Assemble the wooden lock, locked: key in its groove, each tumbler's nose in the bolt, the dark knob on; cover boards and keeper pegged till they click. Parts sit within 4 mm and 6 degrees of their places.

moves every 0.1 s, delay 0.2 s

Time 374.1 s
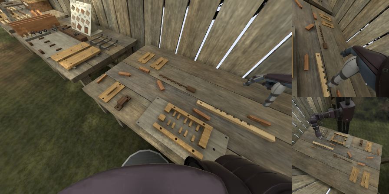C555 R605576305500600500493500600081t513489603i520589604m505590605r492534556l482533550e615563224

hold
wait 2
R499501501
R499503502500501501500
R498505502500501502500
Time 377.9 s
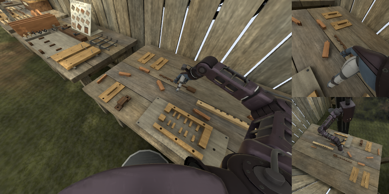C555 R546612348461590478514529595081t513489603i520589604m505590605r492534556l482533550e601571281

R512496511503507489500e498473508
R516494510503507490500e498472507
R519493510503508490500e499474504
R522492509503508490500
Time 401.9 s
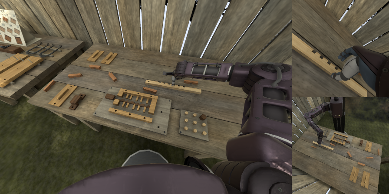C555 R546621365500600500525500597047t513510604i520569605m505569605r492534555l482532550e587554299

R498527499t500504500i500498500m500498500r500501500l500500501
R498523499t500510499i500495499m500495499r500500498l500501499e494508504
R499514499500500500500t500497500i500499500m500499500r500500501l500500501e496503503
Re498502501
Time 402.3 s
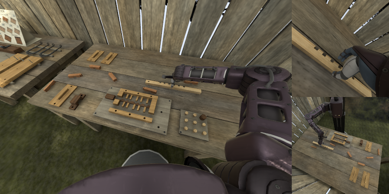C555 R545628365500600500524500597039t513515604i520567605m505567605r492534555l482533549e586557300

R499500499r500500501
Rt500506500i500494500m500494500
Rt500512500i500488500m500488500
Rt500512500i500488500m500488500
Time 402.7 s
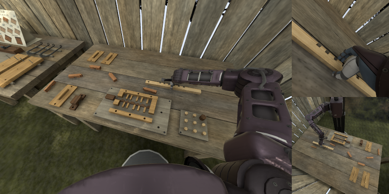C555 R545633365500600500524500597040t513513604i520566605m505566605r492534556l482533550e585560300

Rt500502500i500499500m500500499
Rt501508497i500499498m500499498r500500498l501500499
Rt502516495i499496498m499497497l501500498
R499497499t502517495i499494498m499494498r500500497
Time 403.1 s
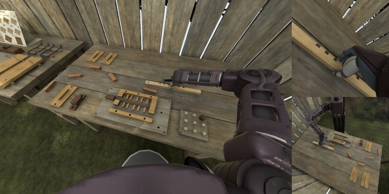C555 R545633365500600500524500597027t512519605i520558606m506558606r492534556l482533550e585560300

R499486499t501516496i499491498m499491498l501500498
R499473499t501515496i499490498r500500498l501500498
R495459496r500500498
R489453491501500500500r500500498l500500498
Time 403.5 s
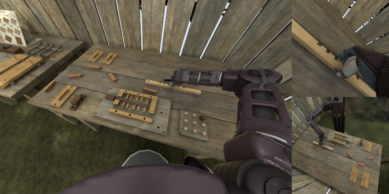C555 R545632364500600499525500597025t513522604i520560605m505560605r492534553l482533548e585559300

R475461481502500499500
R464476472502500499500m500492497r500500498l500500498e491484506
R456490466503501499500e480480513
R455496465503501499500e471475517
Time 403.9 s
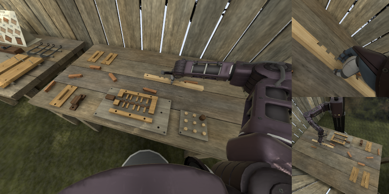C555 R541616362500600501525499597025t513521604i520559605m505559605r492534551l482533546e587552299

R454498465503500499500r500501498l500501499e464473519
R454499464503500499500e454474520
R455500464503500499500e448472518
R455500464503501499500e439472516
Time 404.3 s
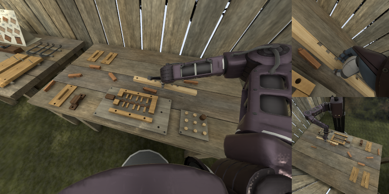C555 R524612348502600505525494597025t513521604i520559605m505559605r492534549l482533544e577542305

R454499465503501499500e431471511
R454499464503501499500e426473505
R454499464503500499500t500516495r499501499l500501499e421474496
R455499464503500499500e425481491
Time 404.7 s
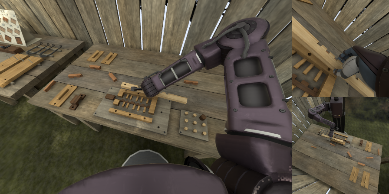C555 R507613335503599510526490596025t513521604i520559605m505559605r492534548l482534544e554532311

R455501464503500499500e428489486
R457504466502501499500e434496483
R465511473502500499500e446504485
R477515482501500500500e463510490
